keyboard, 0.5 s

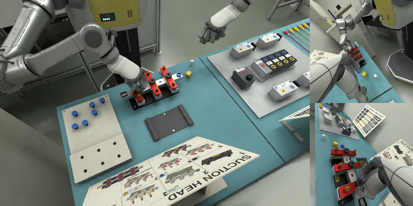R -80 549 406, 1 100 0, 90 0 -43, 23, tips 15 31 134, 27 70 136, 8 70 135, -11 47 60. L 233 491 596, 0 100 0, 90 0 43, 28, tips 15 -20 122, 16 -82 123, 7 -47 80, -11 -43 71. Base. Camera 642, 0 86 51, 100 0 0

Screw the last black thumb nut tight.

R> d16 r26 w7 q6 z14 thumb -1 -7 1 index -1 7 0 middle -1 8 0 ring 0 -3 10
